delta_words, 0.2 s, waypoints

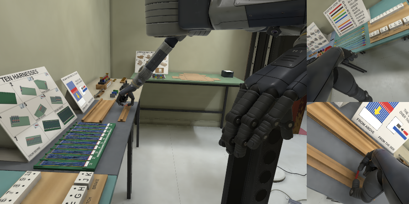R -151 392 1203, 0 100 0, -100 0 2, 12, tips 17 27 107, 18 64 107, 7 43 73, -10 40 64, -21 40 58. L 169 136 296, 0 100 0, 94 0 33, 96, tips 15 12 123, 21 -106 124, 4 -106 125, -13 -107 122, -28 -104 102. Base. Camera 411, 1 28 96, 100 -4 0

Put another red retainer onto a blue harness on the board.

R left 7 near 32 ccw 8 close 1t500501500i500500499m500500500r500500500l500500500 L right 0
